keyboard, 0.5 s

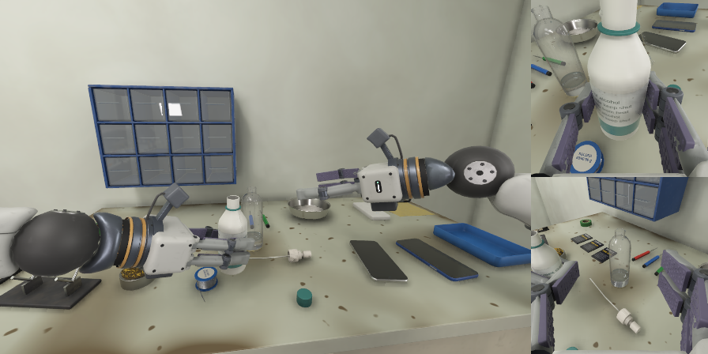R 97 118 407, -79 25 56, 58 0 82, 89. L -58 203 349, 72 35 60, 62 7 -78, 48. Camera 306, 0 23 97, 100 0 0

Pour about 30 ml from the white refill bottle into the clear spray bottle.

L> d42 f36 s55 k3 e2 l3 x5
